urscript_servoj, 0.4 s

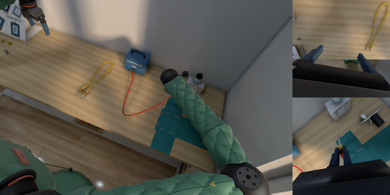R joints 109 50 -118 108 -111 65 -104, 846 -294 150, 45 -10 -89, -22 -98 0, 12. L joints 67 72 -46 117 94 -113 43, 627 462 306, 0 0 -100, 0 -100 0, 110. Torso joints 623. Base. Camera 211 -423 952, 51 24 -82, 56 -82 11
servoj([1.8976, 0.8772, -2.0608, 1.8796, -1.9344, 1.1278, -1.8110]) # right
rq_move(227) # right
servoj([1.1758, 1.2562, -0.8018, 2.0427, 1.6385, -1.9682, 0.7533]) # left
rq_move(0) # left
set_torso([0.623])
set_base([0.000, 0.000, 0.0000])

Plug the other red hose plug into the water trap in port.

servoj([1.8044, 0.8980, -2.0754, 1.7009, -1.8537, 0.8451, -2.3102]) # right
rq_move(255) # right
servoj([1.1750, 1.2571, -0.8019, 2.0426, 1.6384, -1.9675, 0.7526]) # left
set_base([0.000, 0.000, -0.0007])
